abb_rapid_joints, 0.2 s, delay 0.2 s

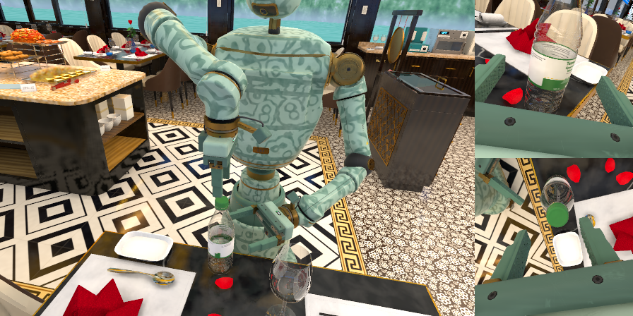R joints 124 7 -127 74 151 -83 165, 548 -59 259, -2 1 -100, 100 -1 -2, 60. L joints 24 21 -45 88 142 -17 72, 518 -9 99, 58 -82 1, -82 -58 0, 110. Torso joints 312. Camera 1031 45 591, -87 -13 -48, -17 98 5
T_ROB_R: MoveAbsJ [124.2,7.5,-126.9,73.9,151.2,-82.5,164.8], vmax, fine, tool0;
T_ROB_R: g_MoveTo 59.8;
T_ROB_L: MoveAbsJ [24.1,21.2,-45.3,87.6,142.0,-17.5,72.2], vmax, fine, tool0;
T_ROB_L: g_MoveTo 110.0;
Set_torso [312.2];

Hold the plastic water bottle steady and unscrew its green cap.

T_ROB_R: MoveAbsJ [123.1,7.1,-127.4,73.5,149.8,-81.1,165.0], vmax, fine, tool0;
T_ROB_L: MoveAbsJ [30.6,10.7,-46.3,74.7,140.4,-18.5,71.3], vmax, fine, tool0;
